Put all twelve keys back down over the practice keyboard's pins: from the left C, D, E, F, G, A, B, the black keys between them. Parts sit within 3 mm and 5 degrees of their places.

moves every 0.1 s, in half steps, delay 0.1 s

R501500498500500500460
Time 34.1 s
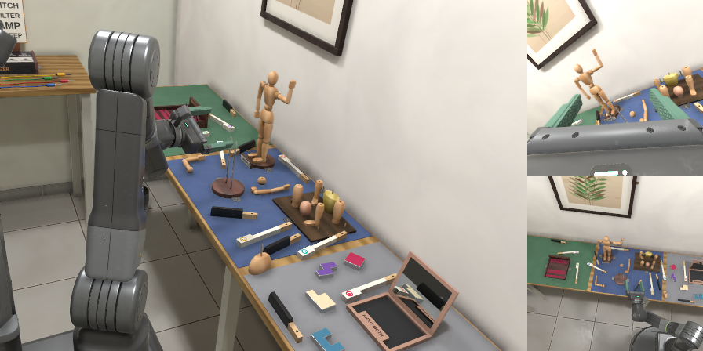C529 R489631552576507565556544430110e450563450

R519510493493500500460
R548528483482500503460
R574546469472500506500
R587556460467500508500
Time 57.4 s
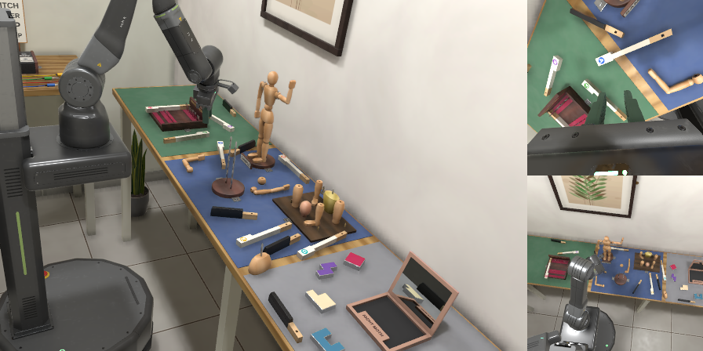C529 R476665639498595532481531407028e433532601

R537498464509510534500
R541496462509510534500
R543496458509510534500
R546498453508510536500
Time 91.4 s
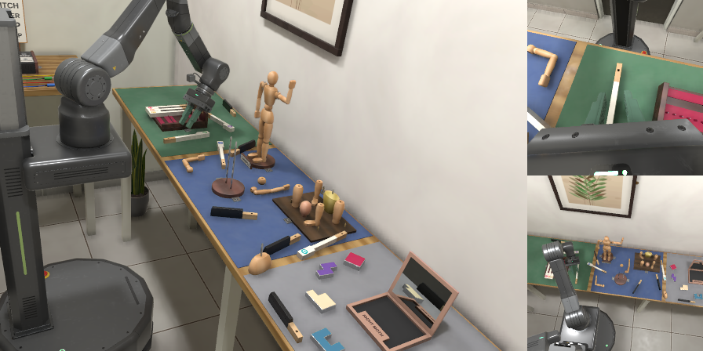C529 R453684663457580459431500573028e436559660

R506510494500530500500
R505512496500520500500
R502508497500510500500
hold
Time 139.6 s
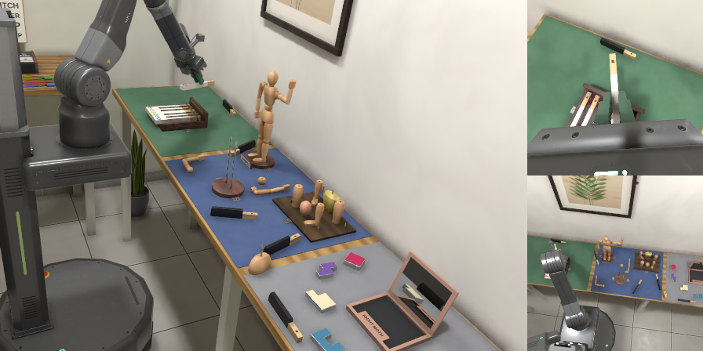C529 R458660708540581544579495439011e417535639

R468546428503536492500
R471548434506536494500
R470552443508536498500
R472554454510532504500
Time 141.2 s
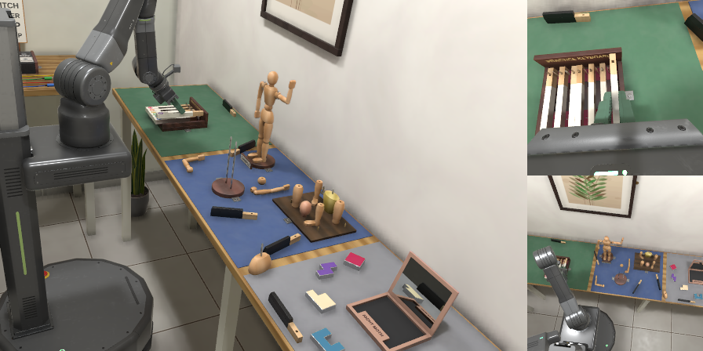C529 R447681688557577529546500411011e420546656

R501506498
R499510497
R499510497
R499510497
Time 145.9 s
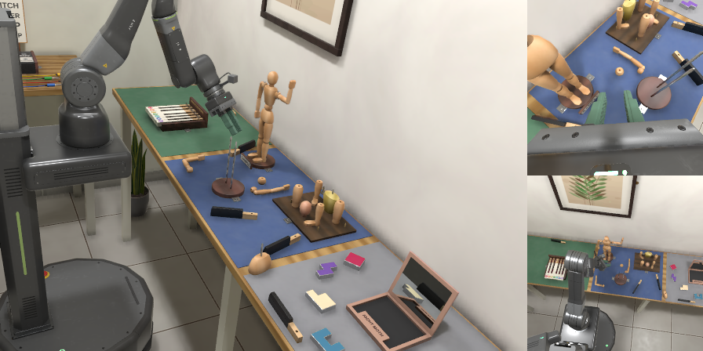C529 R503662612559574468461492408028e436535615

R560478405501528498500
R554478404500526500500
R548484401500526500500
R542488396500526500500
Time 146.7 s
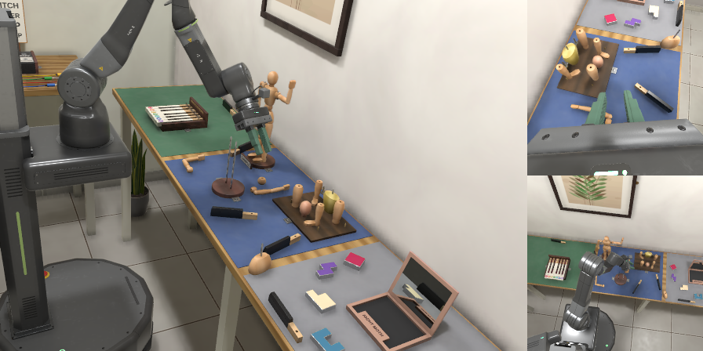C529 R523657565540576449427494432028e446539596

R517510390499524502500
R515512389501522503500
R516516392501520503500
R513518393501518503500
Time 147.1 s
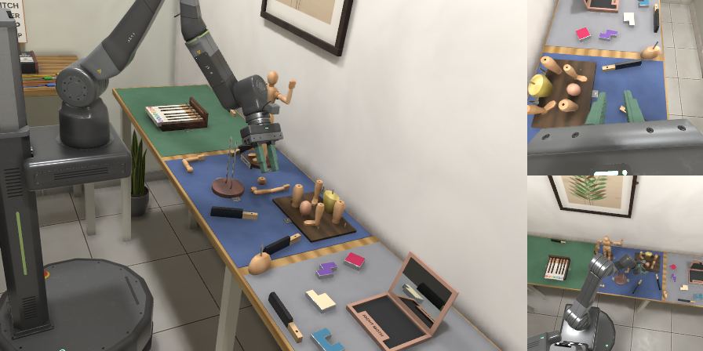C529 R527660542530577444417492445028e453544586

R513522393501518503500
R513522393502516501500
R515524394501512498500
R517524395501508498500
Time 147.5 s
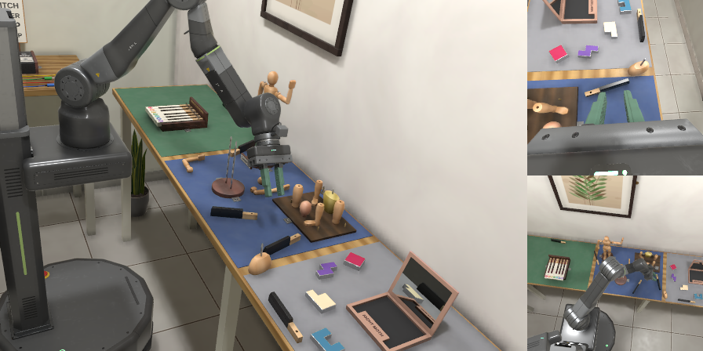C529 R529664521523579443412492454028e458550578

R518524396501506498500
R518524396501506498500
R517524395500504496500
R516526396499502494500
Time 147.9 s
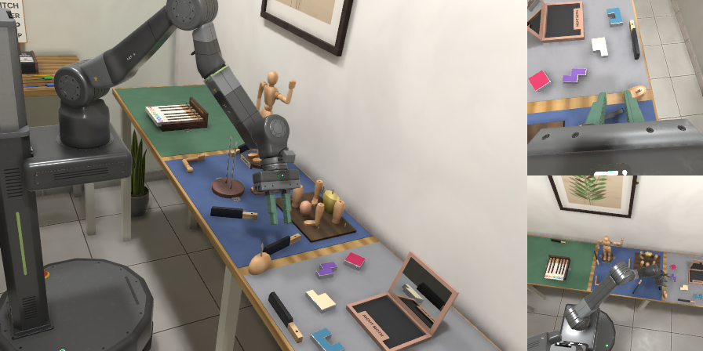C529 R534670499521579443410493458028e463559565

R514524395499500494500
R512524394499498494500
R509524392497498493500
R506524393495498492500
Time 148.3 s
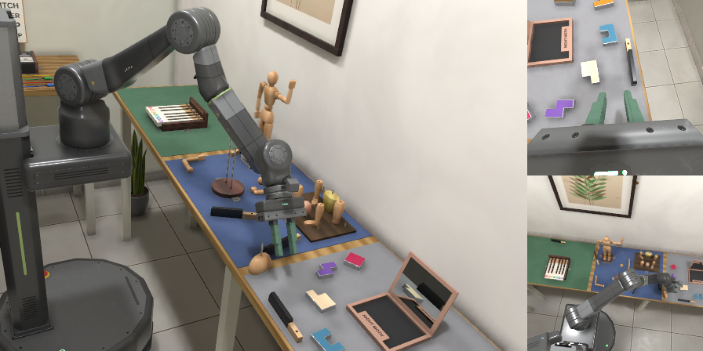C529 R537676476524578442409496458028e466570552

R503524393495498492500
R500524398494496491500
R498522421494496494500
R495520447495498497500
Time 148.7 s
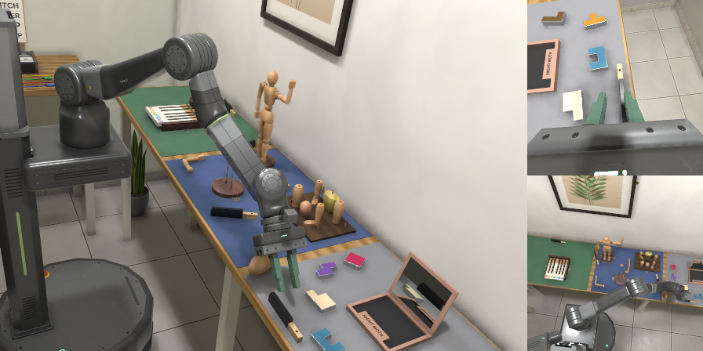C529 R537683452529575440410500456028e466585537

R499510476497498498500
hold
hold
hold
hold
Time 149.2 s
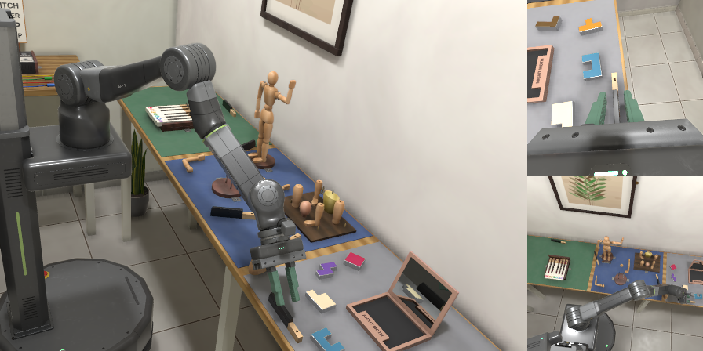C529 R537684448530574439411500455028e466587535

hold
R498498503
R497498505
R497498505
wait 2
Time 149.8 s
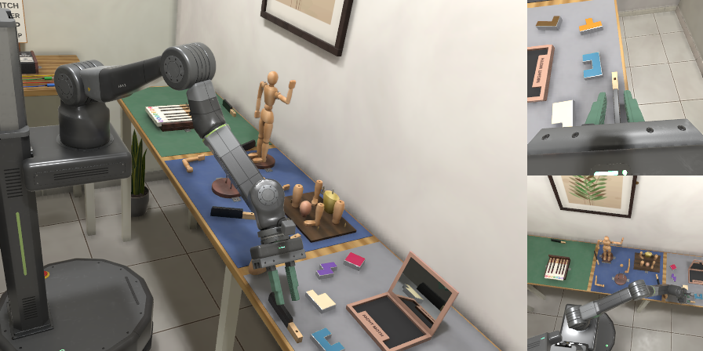C529 R537684449530574439411500455028e466587535

R496510502
R496522502
R496532502
R497530501
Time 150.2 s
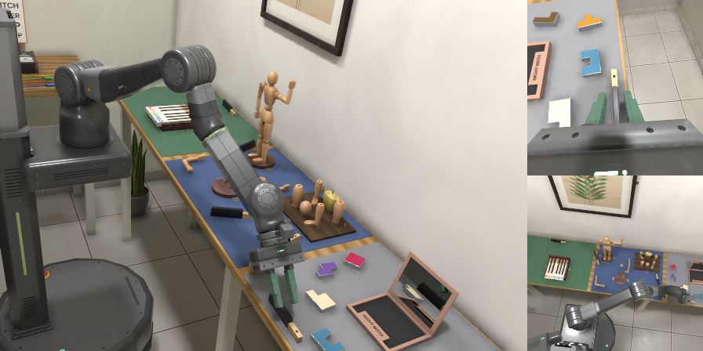C529 R537688449530574439411500455028e466590534

R497520501
R496508502
R498502503
hold
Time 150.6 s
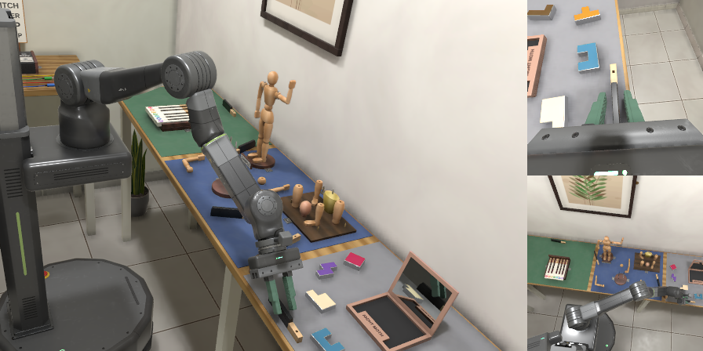C529 R537692449530574439411500455028e467592534

hold
R497498501498502499472
hold
R497498501500500500500
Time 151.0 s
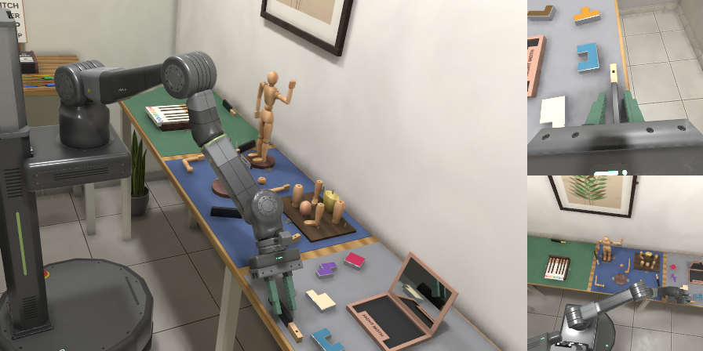C529 R537692449530573439410500456028e467592533

hold
hold
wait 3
R498486503
R498472506
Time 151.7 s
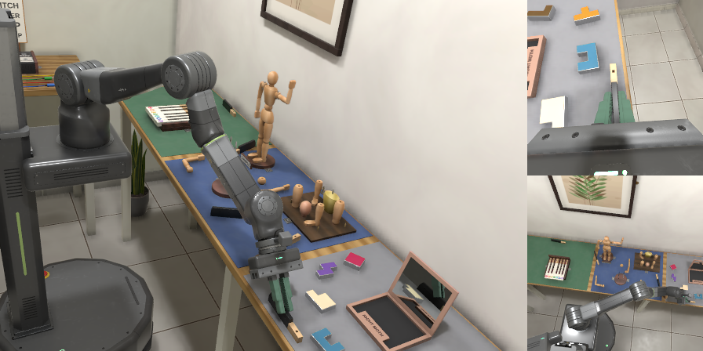C529 R537692449530573439410500456010e467591534

R501458522
R503452540502502501500
R504450564503504502500
R505454581503506502500
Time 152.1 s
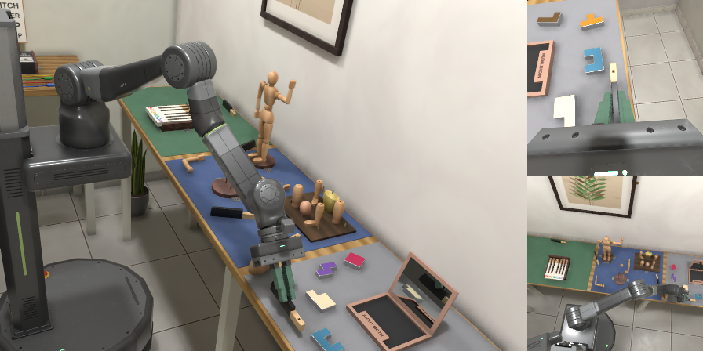C529 R538683455529574439410500456010e466582540

R504460592502504504500
R502466591502504504500
R499474573
R497482550
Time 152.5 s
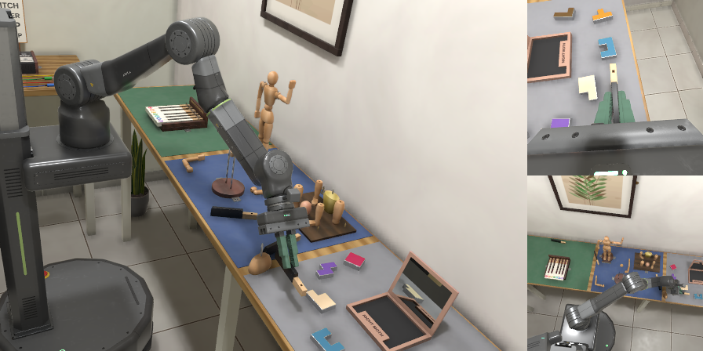C529 R539675473526576440409499459010e466572550

R497492527
hold
hold
hold
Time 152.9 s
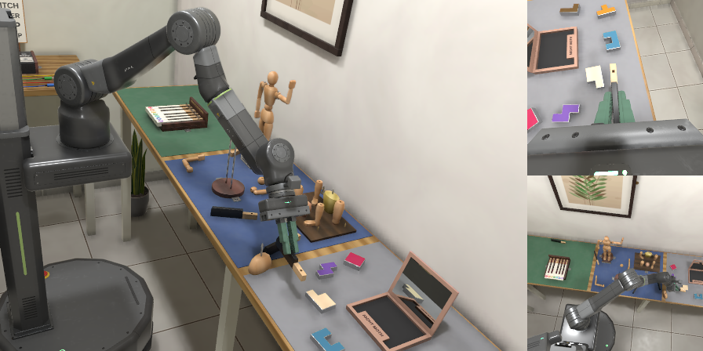C529 R539674478526576440409499459010e466570552

hold
R496488528
R494480558
R493472586499502502500
R489470600499502502500
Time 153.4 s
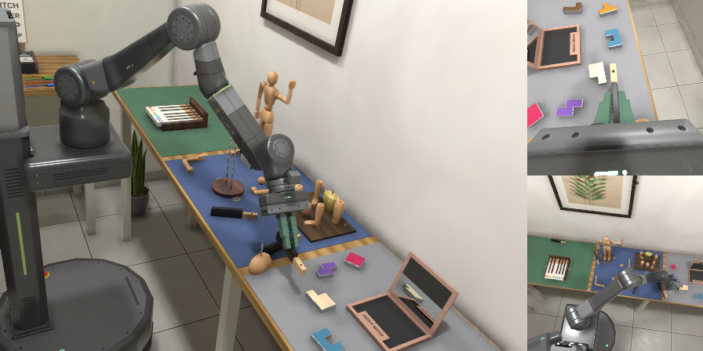C529 R539672484526576440409499459010e466567555

R487468610
R483470610500498500500
R481474609497496501500
R481476609497494501500
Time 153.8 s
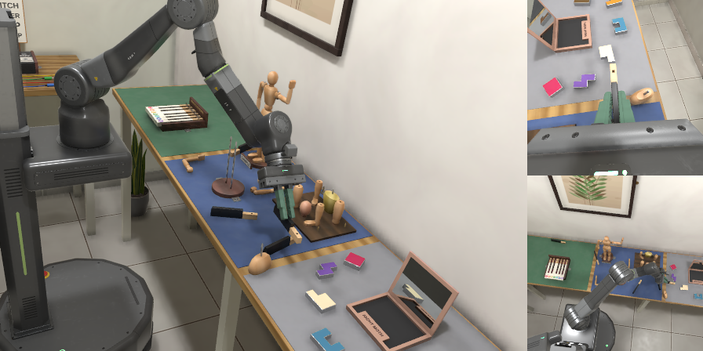C529 R536665509525575439409498459010e462555571

R480476610498492499500
R477478608500490500500
R476482610500490500500
R475484612501488498500
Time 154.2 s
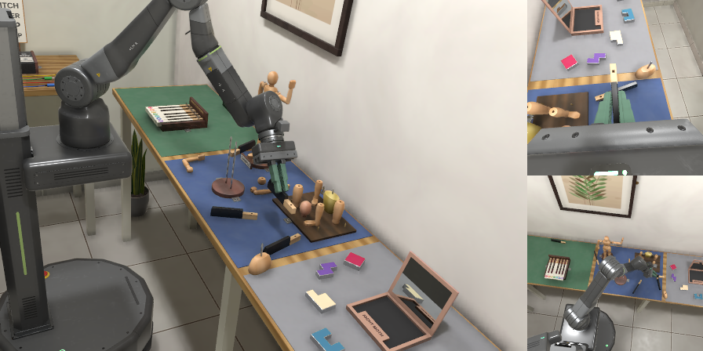C529 R532660532529574440411497454010e457548584

R473486611501486498500
R471488610500484500500
R470490611500482500500
R468494610500482500500
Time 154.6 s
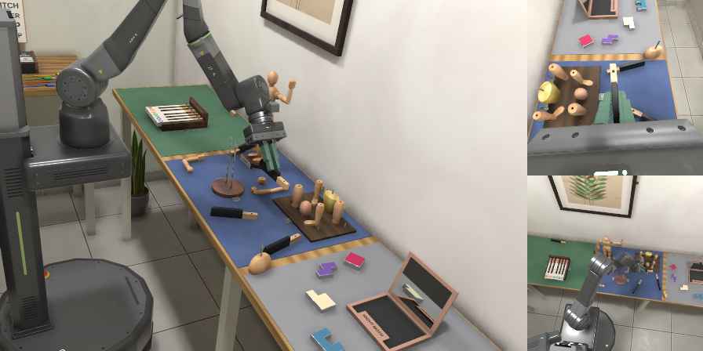C529 R527658556536574443417497444010e450542595

R466496611502480501500
R464496610502480501500
R461496608502480501500
R457498605503478499500
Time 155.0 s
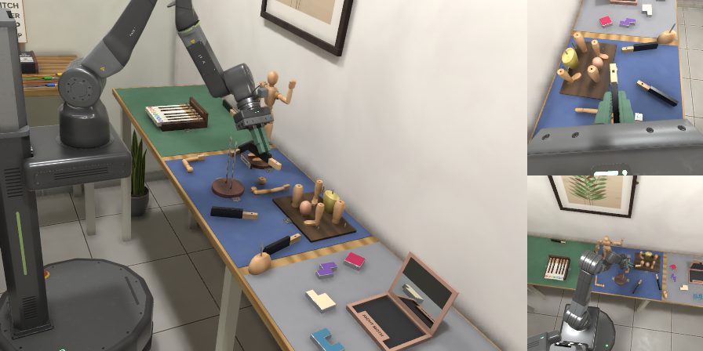C529 R521657577543574448425497434010e446539603

R455502606502478501500
R451502604502478501500
R448502605502478501500
R445502602502476501500
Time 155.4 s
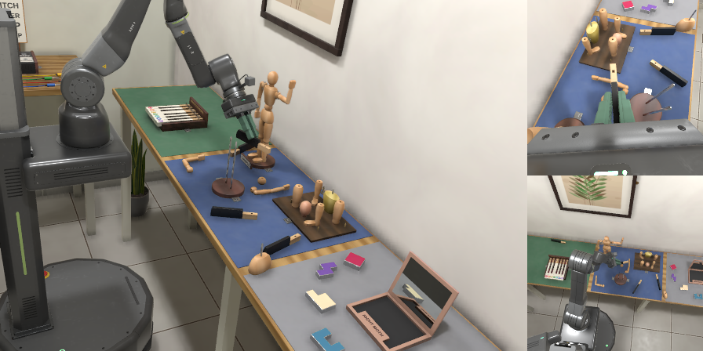C529 R512657599550574456436498423010e439536612

R444502600502476501500
R441502598502476501500
R438504598500474500500
R437504597500474500500
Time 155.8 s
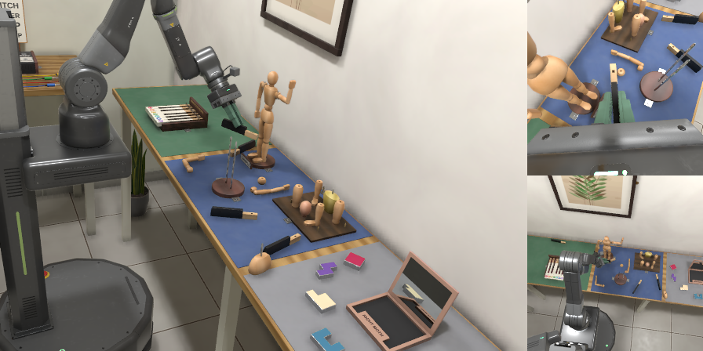C529 R500658621557575466450498413010e431534621

R435504596502472501500
R433504595502472501500
R435506596501472498500
R435508596501470498500
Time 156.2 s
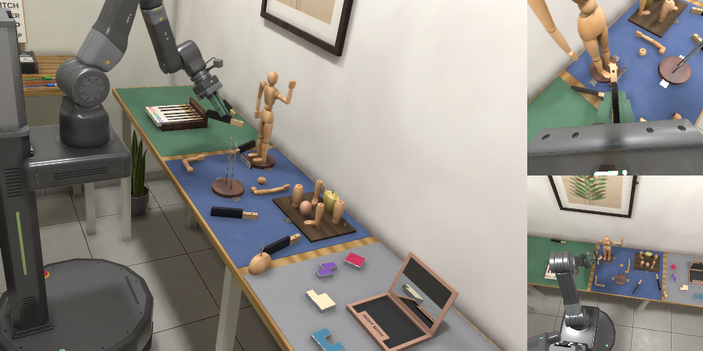C529 R485659644563574479471498404010e421533632

R435508596502470501500
R435508596502470501500
R437510597502468501500
R438510598503468499500
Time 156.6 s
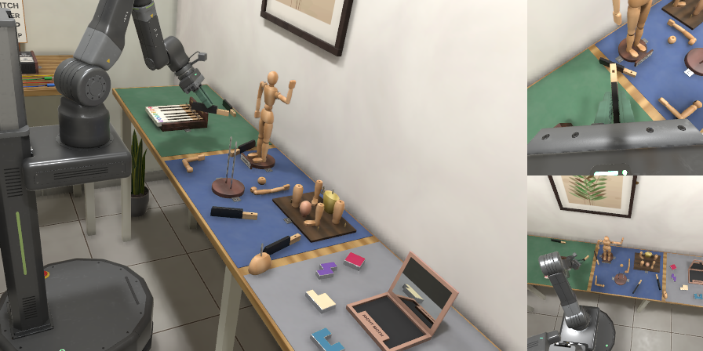C529 R473661662567574492489499401010e415534638

R440512599503470499500
R439514601500470500500
R437514600500470500500
R437516597502470501500
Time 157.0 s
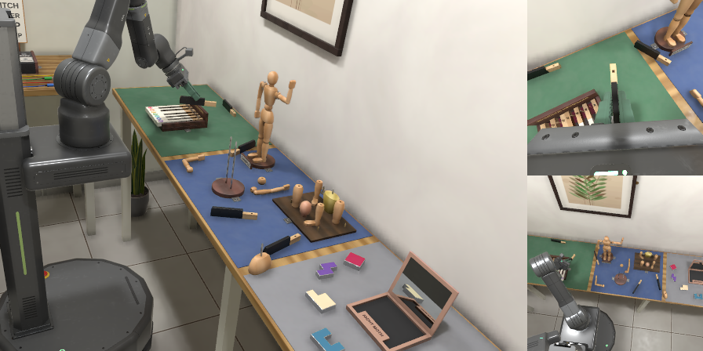C529 R458664687567574509515499401010e406538650

R438520595503470499500
R437526593503472499500
R435534589500472500500
R439540582500474500500
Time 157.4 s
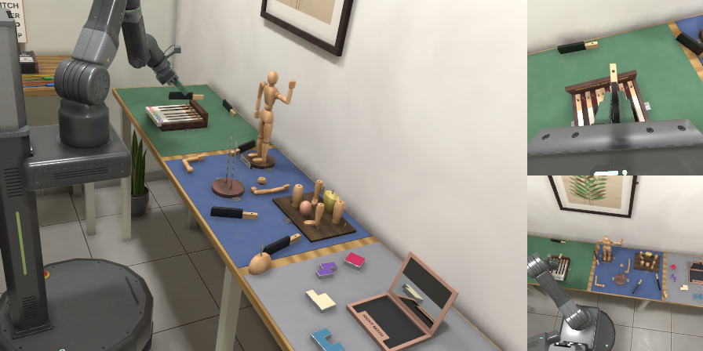C529 R445669707564573523535500406010e401544660

R454546558502480501500
R471546534502488501500
R489532514
R498516503
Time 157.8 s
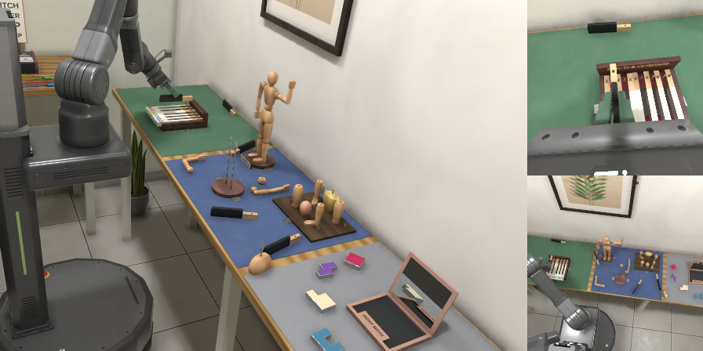C529 R436679719560573531546499411010e399551669

hold
hold
hold
R499498497
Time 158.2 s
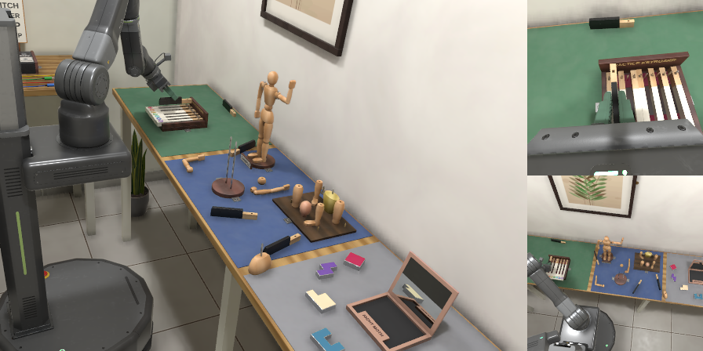C529 R436680719560574531546500411010e400552669

hold
R500498496
R500498493
hold
R500498496
hold
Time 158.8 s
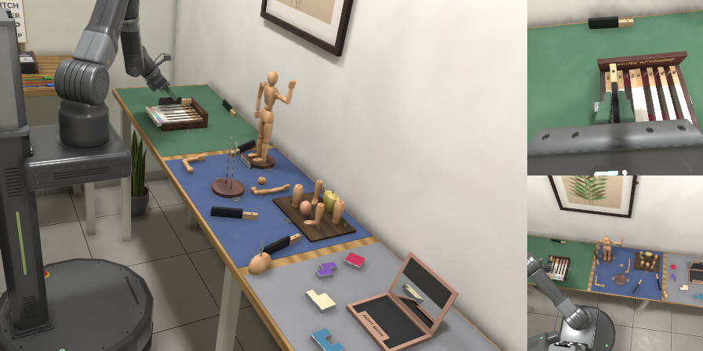C529 R436680718560574531546500411010e400551669

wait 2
R500500500
R500504500
R501508498
R499510497
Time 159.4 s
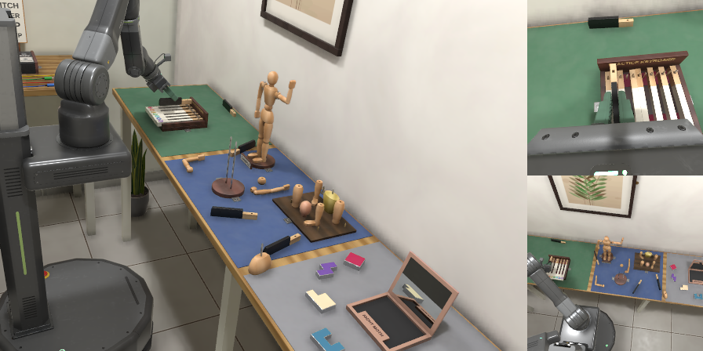C529 R436681718560574531546500411010e400552670

R499510497
R499510497
R499510497
R499510497
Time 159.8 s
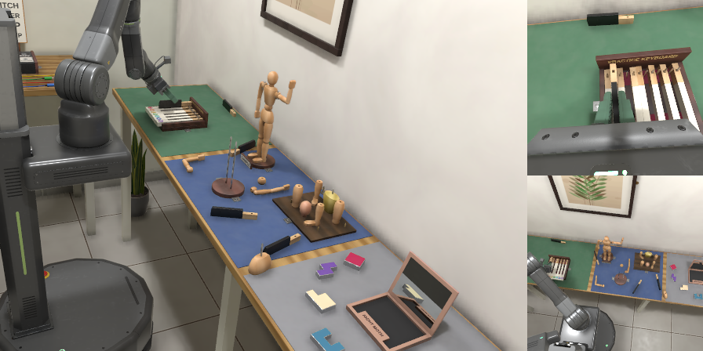C529 R436683718560573531546500411010e401554671

R501510498
R501510498
R499510497
R499510497
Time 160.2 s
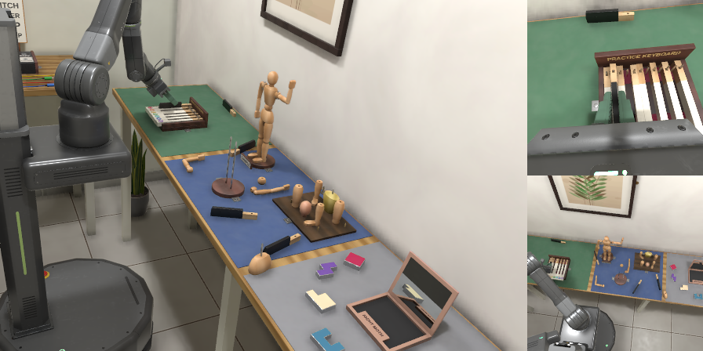C529 R436686718560573531546500411010e402556673

R499510497
R499508497
hold
hold
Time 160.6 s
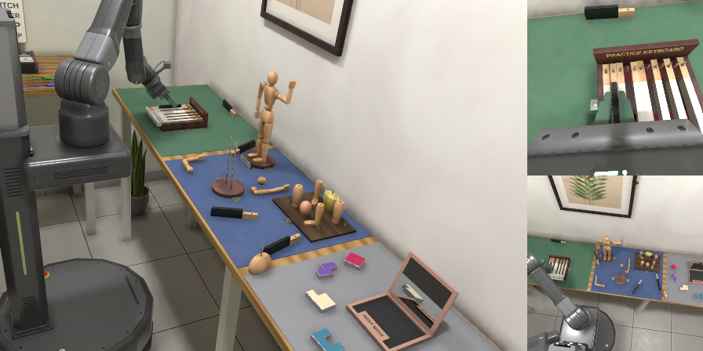C529 R436688718560573531546500411010e402557674

R501500498498500499510
R501500498498500499505
R499500497500500500500
hold
hold
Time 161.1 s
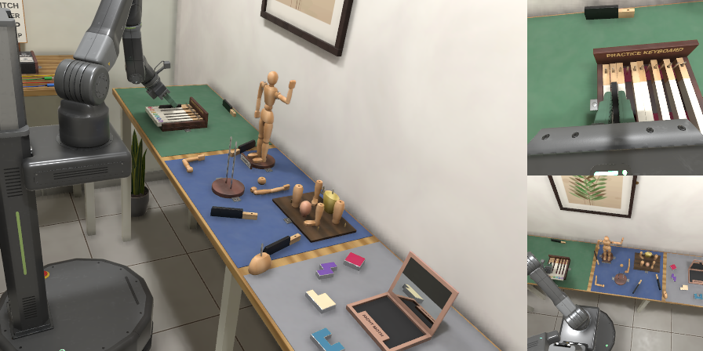C529 R436688718561573531546499411015e402558675

hold
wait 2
R500482500
R502464497
R516456482498498499500
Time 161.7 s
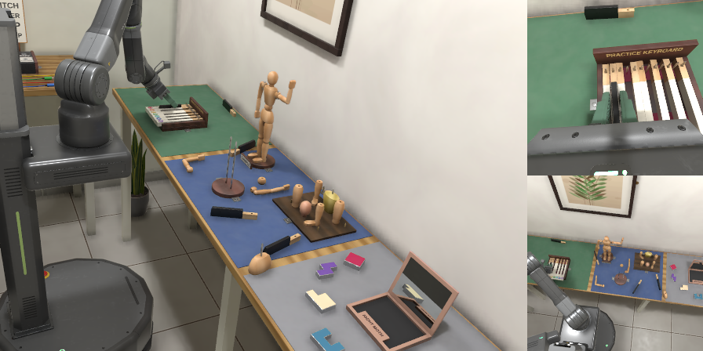C529 R436685719561573531546499411015e401555672

R534460465494498498513
R554462444490496496500
R566464428488494497500
R571466417488494500500
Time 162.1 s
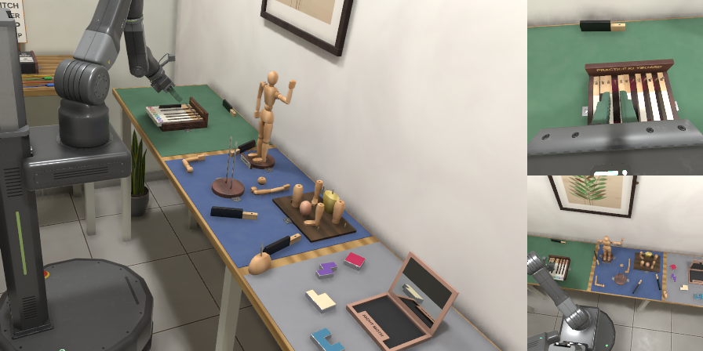C529 R443678712561574529548495412015e405549665

R567468412488496500500
R562472409489498503500
R559476407490498505500
R558478404491500506500
